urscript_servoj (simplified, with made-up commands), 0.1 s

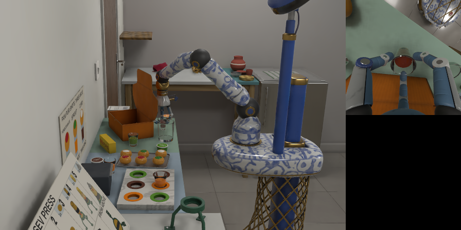R joints -1 41 -48 95 34 60 -148, 476 -260 52, 1 0 -100, 0 100 0, 49, tips 0 -32 147, 28 16 147, -29 17 146. Torso joints 573. Base. Camera 510 1864 747, -4 -95 -30, -100 4 1
servoj([-0.0136, 0.7124, -0.8305, 1.6537, 0.5997, 1.0457, -2.5786])
rq_move(166)
set_thumb([0.000, -0.032, 0.147])
set_index([0.028, 0.016, 0.147])
set_middle([-0.029, 0.017, 0.146])
set_torso([0.573])
set_base([0.000, 0.000, 0.0000])

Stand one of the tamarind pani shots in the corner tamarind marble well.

rq_move(183)
set_thumb([0.000, -0.027, 0.147])
set_index([0.023, 0.013, 0.147])
set_middle([-0.025, 0.015, 0.146])
